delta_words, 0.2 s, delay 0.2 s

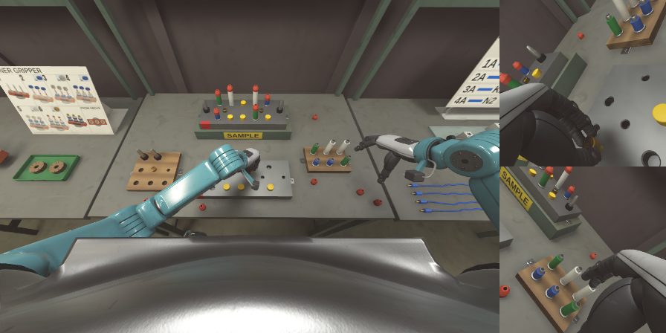R 367 434 264, 0 100 0, -20 0 98, 96, tips 15 -12 123, 23 106 124, 6 106 125. L 3 548 302, 0 100 0, -47 0 -88, 11, tips 16 -34 124, 24 -60 125, 6 -60 125. Base. Head 0 60. Camera 636, 0 87 50, 100 0 0

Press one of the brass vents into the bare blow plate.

R right 0 tipaway 0t500500500i499500500m500500500 L right 49 down 13 near 5 cw 3 close 11t501484495i498508497m500508497 B500500500
